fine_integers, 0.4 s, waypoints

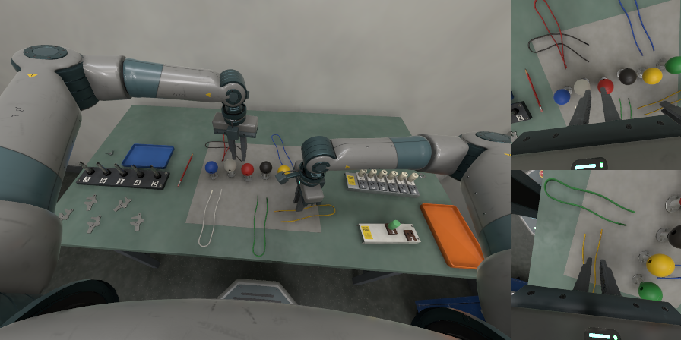R 439 -123 48, 0 0 -100, 98 18 0, 20. L 578 94 125, 0 0 -100, -10 -100 0, 24. Base. Camera 130 5 648, 60 4 -80, 7 -100 0
43905,-12258,4782,20148,24083,-8,1960,57825,9362,12522,31341,-1535,-16,2388,0,0,0

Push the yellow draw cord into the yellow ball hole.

43845,-12507,1522,20118,24167,11,1960,57830,9347,12509,31343,-1536,-18,2388,-18,19,5
